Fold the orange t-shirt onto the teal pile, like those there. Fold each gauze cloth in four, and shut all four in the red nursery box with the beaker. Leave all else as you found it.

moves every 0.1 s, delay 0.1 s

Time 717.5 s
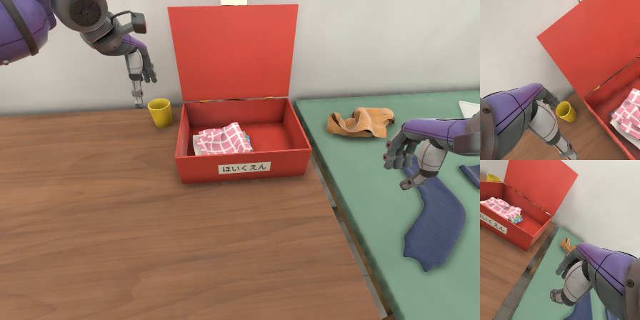C546 R569574315500600500496500600030t515524624i521569625m504569625r488570621e622523236 L444565369500600500504500400096t515509624i521398625m504398625r488397622e398517285 E509546

L497506517i500504500
L496508521t500498501i500501500m500501500r500503500
L496510523t500494502i500502501m500501500
L495511522t500499500i500501500
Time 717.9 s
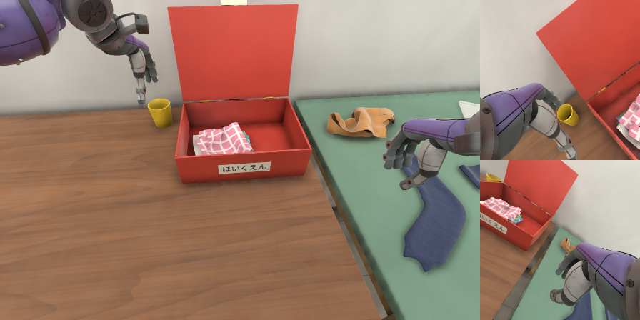C546 R569574315500600500496500600030t515524624i521569625m504569625r488570621e622523236 L443567375500600499504499400087t515504624i521402626m504402625r488401622e402519288 E509546

L496510521t500501500i500502500m500502500e515503510
L497510519t500498500i500504500m500503500e513502510
L497511518t500503499i500498499m500500501
L497513516t500497500i500501500m500501500
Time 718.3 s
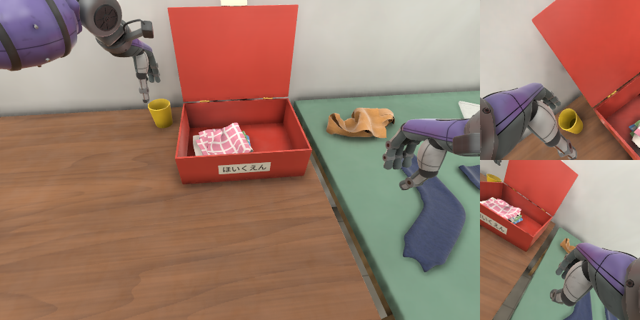C546 R569575315500600500496500600030t515524624i521569625m504569625r488570621e622523236 L441571384500600499504499400084t515503625i521404626m504404625r488402622e408520293 E509546

L498511515t500504499i500498500m500498500
L498512513t500502499
L498512511t500502499i500499500
L499512511
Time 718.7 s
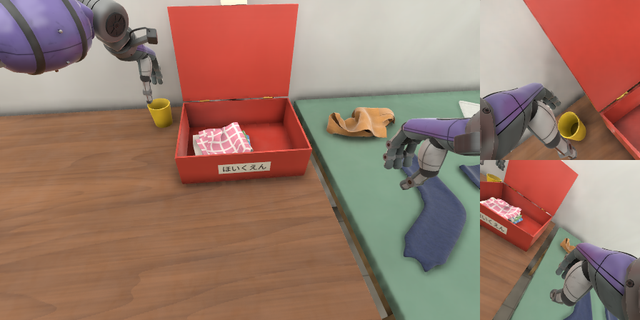C546 R569574315500600500496500600030t515524624i521569625m504569625r488570621e622523236 L440576390500600499504499400085t515503625i521403626m504403625r488402622e413523296 E509546

L499513510
L500514509
L499514506
L500513503
